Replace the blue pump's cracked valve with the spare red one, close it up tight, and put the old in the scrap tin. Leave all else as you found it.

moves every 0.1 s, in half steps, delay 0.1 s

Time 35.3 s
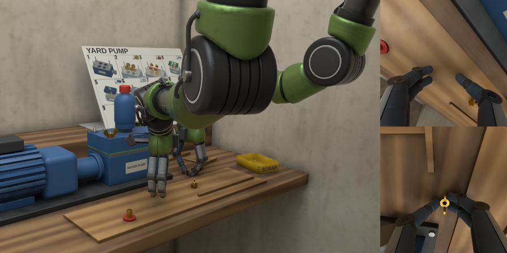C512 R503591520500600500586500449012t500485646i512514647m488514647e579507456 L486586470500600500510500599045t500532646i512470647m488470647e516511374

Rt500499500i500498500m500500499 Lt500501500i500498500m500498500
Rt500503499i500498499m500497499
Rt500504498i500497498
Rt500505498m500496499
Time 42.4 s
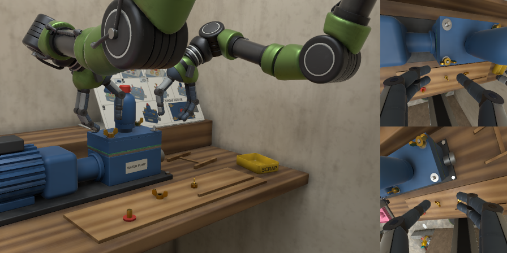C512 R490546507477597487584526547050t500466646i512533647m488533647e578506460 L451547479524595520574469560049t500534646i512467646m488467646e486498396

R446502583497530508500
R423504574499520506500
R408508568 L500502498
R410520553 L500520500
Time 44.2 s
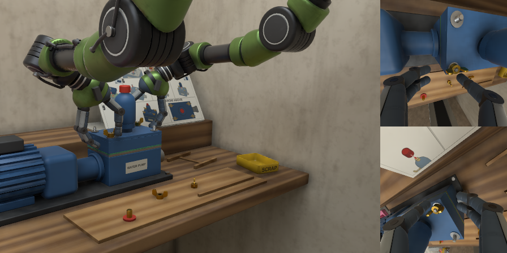C512 R467558529471595490590531531050t500466646i512533647m488533647e558491479 L451558479524595519574469560049t500534646i512467646m488467646e485497396

hold
R503496479 L500498516
R507496463 L494498535
R528498452 L473496544
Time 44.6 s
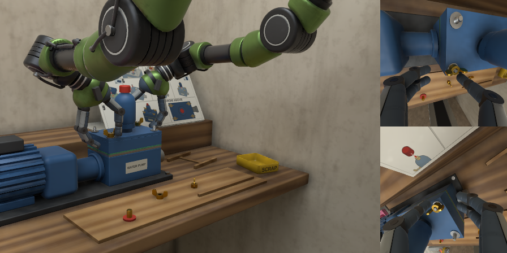C512 R467557527471595490590531531050t500466646i512533647m488533647e559491479 L451558480524595519574469560049t500534646i512467646m488467646e485497397

R552498461 L452496534
R567500492 L438496502t500501500
R564500530 L443496463
R529498559 L476498432
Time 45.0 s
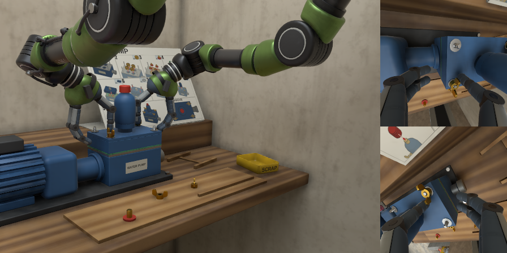C512 R475557523471595490590531531052t500463646i512533647m488533647e566498472 L443558485524595519574469560052t500536646i512467646m488467646e477489404

R492498565t500504500 L513496428t500497499
R451496546 L555498453
R431496513t500502500 L573498489t500497499
R440496467 L565500534t500499500
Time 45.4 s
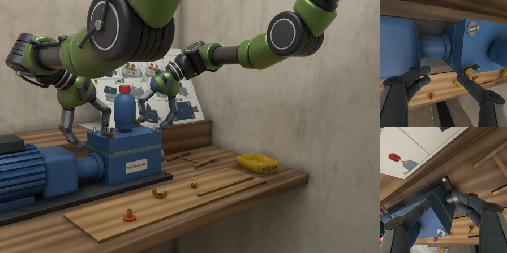C512 R473557533471595489590531531047t500468646i512533647m488533647e563493479 L445557475524595520574469560048t500533645i512467646m488467646e481495396

R466496438t500498500 L536498562
R510498430t500497500 L490498568t500502501
R545498442500500502500t500496500 L452496550t500503501
R568500479t500497500 L433496508t500503501
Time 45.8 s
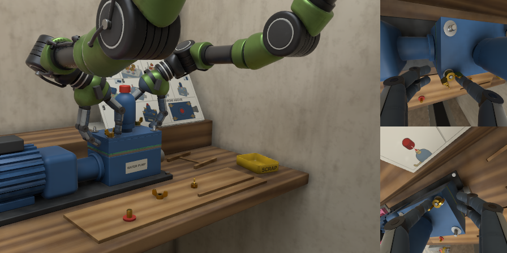C512 R468557524471595490590531531049t500467645i512533647m488533647e560493476 L449558484524595519574469560048t500532645i512467646m488467646e483495400

R571498517 L435494466t500502500
R543496553 L470496433
R506496568 L507496427
R462496555t500503500 L550498447t500497500
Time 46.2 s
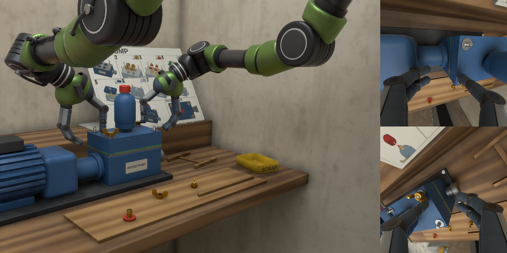C512 R478557527470595490590531531053t500463646i512533647m488533647e568498473 L440557479524595520574469560053t500537646i512467646m488467646e476489402

R435496526t500503500 L572500483t500497500
R435496480t500501500 L568500528t500498500
R455496445 L542500559
R497498430t500497500 L496496567t500502500
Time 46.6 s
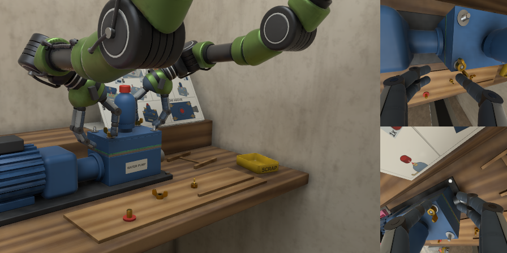C512 R468557531471595490590531531047t500469645i512533647m488533647e559490481 L450557478524595519574469560047t500531645i512467646m488467646e485498395

R534498435 L458496554
R565500468t500497500 L435494514t500503500
R573500507t500499500 L432496474t500502500
R552498546 L462496438
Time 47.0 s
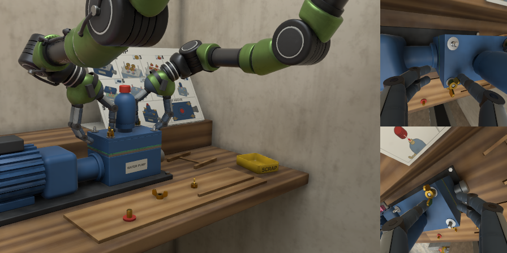C512 R473557522470595490590531531052t500464645i512533647m488533647e565498472 L444557485524595519574469560051t500536645i512467646m488467646e478490404

R518498566 L501496425
R471496560t500503500 L545498444t500497500
R440496536t500503500 L572500477
R433494492t500502500 L569500524
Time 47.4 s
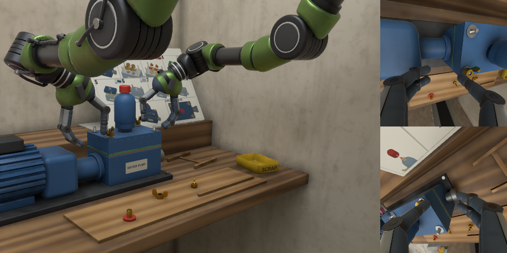C512 R475557532470595490590531531050t500466645i512533647m488533647e565495478 L444557475524595520574469560050t500534645i512467646m488467646e480495397

R446496456 L547498557
R484498433t500498500 L502496568
R524498431t500497501 L463496557
R559498456t500496501 L436496520t500503501
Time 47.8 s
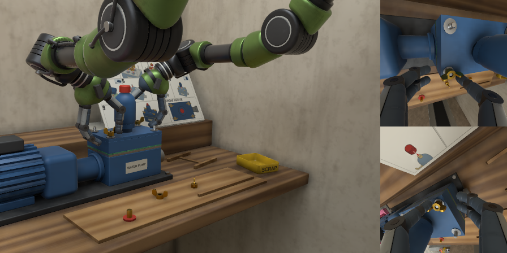C512 R467556526470595490590531531047t500468645i512533647m488533647e559492478 L450557484524595519574469560048t500533645i512467646m488467646e484496399

R574498493 L431496478
R559498537 L458496441
R530498563 L495496424
R484496562t500503499 L541498441t500497499
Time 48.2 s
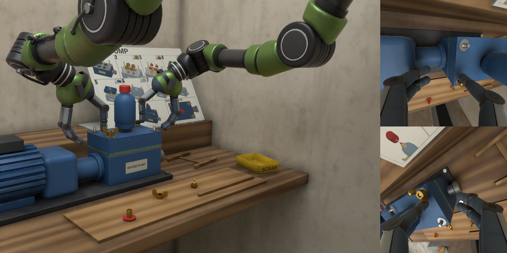C512 R477557525470595490590531531053t500463646i512533647m488533647e568499472 L440556480524595520574469560053t500537646i512467646m488467646e476489403

R449496547t500503499 L569498471t500496499
R432496506t500502499 L571500517
R440496467 L553498550
R471498443 L513498559
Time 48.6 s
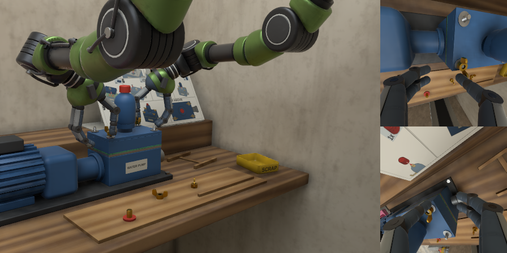C512 R470556532471595489590531531047t500469645i512533647m488533647e560491481 L450556477524595519574469560047t500531645i512467646m488467646e485498395

R503498443t500497501 L482496549t500503500
R525498455 L465496528
R528498468t500496501 L469496512t500502500
R520498483t500499500 L482498502
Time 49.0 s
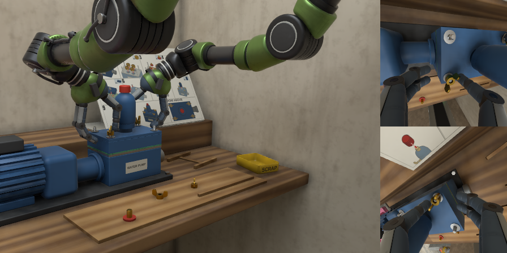C512 R469556524471595490590531531049t500466645i512533647m488533647e562495475 L447556485524595519574469560049t500534645i512467646m488467646e481493402

L492498499
hold
hold
hold
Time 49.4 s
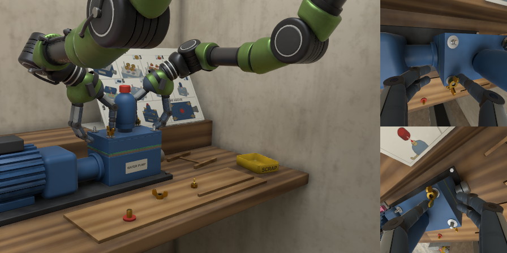C512 R471556522470595490590531531050t500466645i512533647m488533647e564497473 L446556485524595519574469560049t500534645i512467646m488467646e479490403

R485494496505500489500t500504500i500496500m500495500 L517494508493500509500t500496500i500504500m500504500
R471490495507500479500t500510500i500495500 L532490512486500518500t500493500i500506500m500506500
R462486501510500470500t500505500i500495500m500495500 L540488511481500525500t500494499i500505499m500505499
R469488508512500468500t500505500i500495500m500494500 L536490502479500527500t500498500i500502500m500502500
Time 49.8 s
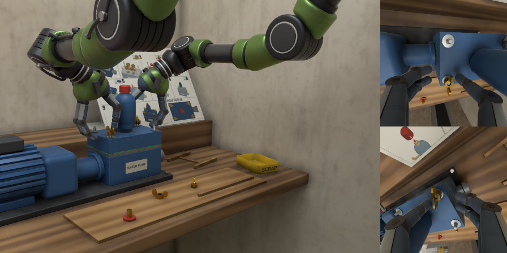C512 R468556522478597492592524532041t500471645i512530647m488529647e561495473 L448556487518597515576477561041t500530645i512471646m488471646e481492404

R477492511512500466500t500504500i500495500m500494500 L528494497479500527500t500496500i500504500m500504500
R485496508512500468500t500502500i500498500m500498500 L522496495479500525500
R490496503509500479500t500510497i500493498m500493498 L514498496486500518500i500504500m500504500
R496498499505500489500t500503499i500498499m500497499 L508498497t500495499i500503499m500504499
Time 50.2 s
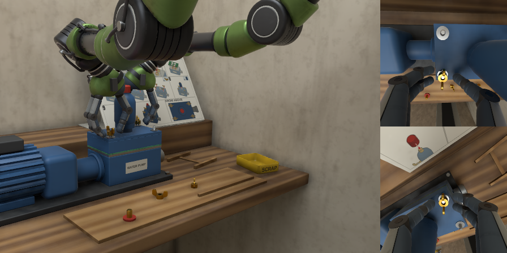C512 R464555524497600499594503533033t500475645i512525647m488524647e551487477 L452555486503600502578497563034t500526645i512475646m488475646e488495404

R502498498t500507498i500494498m500493498 Lt500486495i500510497m500511497
Rt500496502i500501501m500502501 Lt500498500i500501500m500501500
Lt500494498i500506499m500506499
Rt500501501i500499501m500499501 Lt500502503i500499502m500500502
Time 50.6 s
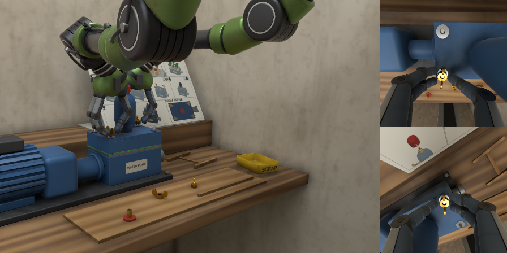C512 R464555524500600500594500533025t500479645i512521646m488520646e548485477 L453555486500600501578499563020t500518643i512480645m488481645e490495404

R504498500500498500500t500504500i500496500m500496500 L502500498498496500500t500500502i500502501m500502501
R504500500500494500500t500505500i500496500m500495500 L500500498498492500500t500500502i500502501m500502501
R504500500500492500500t500504500i500496500m500495500 L502500498498490500500t500497501i500503501m500504501
R504498498500492500500t500504500i500496500m500496500 Lt500496500i500504500m500504500
